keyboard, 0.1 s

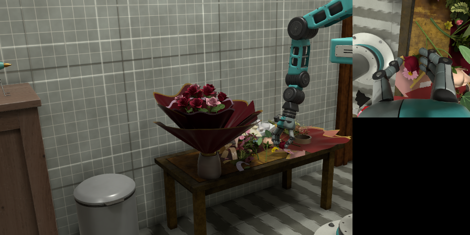R 454 539 1470, -29 93 -23, -62 0 78, 33, tips 0 -25 122, 19 22 123, 0 24 123, -19 22 123. Camera 604, -1 25 97, 100 6 0

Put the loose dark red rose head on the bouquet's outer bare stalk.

> d5 w6 i2 q1 l3 x3 ring 0 1 -1
